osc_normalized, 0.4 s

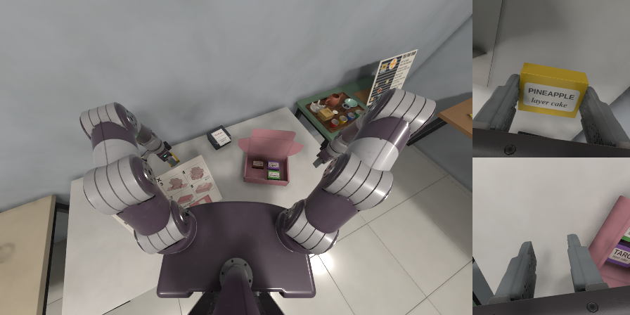R 380 -418 175, 5 1 -100, -42 91 -1, 38. L 423 351 140, 9 -9 -99, 73 69 1, 68. Base. Head 0 60. Camera 9 0 869, 50 0 -87, 0 -100 0

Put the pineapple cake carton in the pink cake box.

[0.000, -0.002, -0.001, 0.000, 0.000, 0.000, 0.20, 0.187, -0.656, 0.235, 0.005, 0.000, 0.315, -0.37, 0.000, 0.000, 0.000, 0.000, 0.000]
